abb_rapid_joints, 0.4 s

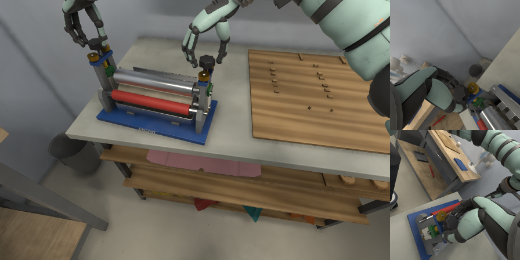R joints 106 39 -48 65 145 -111 -8, 589 -25 194, 0 -2 -100, -15 99 -2, 40, tips 12 13 105, 18 66 105, 4 66 105. L joints 127 48 -95 60 132 -135 154, 669 246 196, -4 -1 -100, -28 -96 2, 40, tips 13 -13 104, 18 -66 105, 4 -66 105. Torso joints 125. Base. Head 0 34. Camera 234 0 401, 62 0 -78, 0 -100 0
T_ROB_R: MoveAbsJ [105.9,38.5,-47.7,64.9,144.9,-110.8,-8.0], vmax, fine, tool0;
T_ROB_R: g_MoveTo 40.4;
T_ROB_R: Set_thumb [12.3,12.8,104.5];
T_ROB_R: Set_index [18.0,65.8,105.5];
T_ROB_R: Set_middle [3.6,65.8,105.1];
T_ROB_L: MoveAbsJ [126.7,48.2,-95.4,60.3,132.2,-134.7,154.3], vmax, fine, tool0;
T_ROB_L: g_MoveTo 40.4;
T_ROB_L: Set_thumb [12.9,-12.8,104.3];
T_ROB_L: Set_index [17.8,-65.9,105.3];
T_ROB_L: Set_middle [3.9,-65.7,105.5];
Set_torso [125.2];
Set_base [0.0,0.0,0.0];
Set_head [0.0,34.4];

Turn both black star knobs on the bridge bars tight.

T_ROB_R: MoveAbsJ [105.4,39.7,-48.0,67.5,142.2,-107.7,-4.8], vmax, fine, tool0;
T_ROB_R: g_MoveTo 15.9;
T_ROB_R: Set_thumb [13.7,25.4,102.8];
T_ROB_R: Set_index [17.2,55.8,103.9];
T_ROB_R: Set_middle [3.6,59.7,104.3];
T_ROB_L: MoveAbsJ [125.8,50.0,-93.2,63.5,128.9,-132.8,150.5], vmax, fine, tool0;
T_ROB_L: g_MoveTo 17.2;
T_ROB_L: Set_thumb [12.9,-23.0,103.7];
T_ROB_L: Set_index [17.8,-58.8,104.5];
T_ROB_L: Set_middle [3.9,-61.0,104.7];
Set_base [0.0,-0.1,0.0];
